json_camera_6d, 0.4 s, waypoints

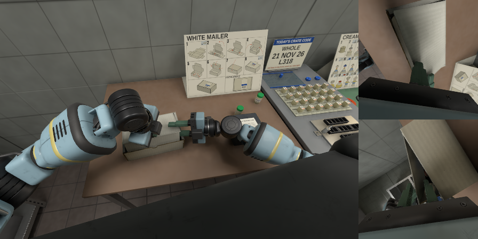R -26 35 564, -98 4 20, 14 82 55, 30. L -88 48 516, 10 32 94, 24 -93 29, 0. Base. Head -15 52. Camera 1369, 0 -62 -79
{"right": {"position": [-0.026, 0.035, 0.564], "rotation": [0.145, -0.567, 0.811, 0.142, 0.823, 0.550], "gripper": 0.030}, "left": {"position": [-0.088, 0.048, 0.516], "rotation": [-0.967, -0.192, 0.171, 0.236, -0.927, 0.293], "gripper": 0.000}, "base": [0.000, 0.000, 0.000], "head": [-0.262, 0.906]}

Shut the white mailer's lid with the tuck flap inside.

{"right": {"position": [0.030, 0.024, 0.548], "rotation": [0.138, -0.532, 0.836, 0.151, 0.845, 0.513], "gripper": 0.030}, "left": {"position": [-0.088, 0.049, 0.518], "rotation": [-0.967, -0.192, 0.169, 0.235, -0.928, 0.291], "gripper": 0.000}, "base": [0.000, 0.000, 0.000], "head": [-0.261, 0.906]}
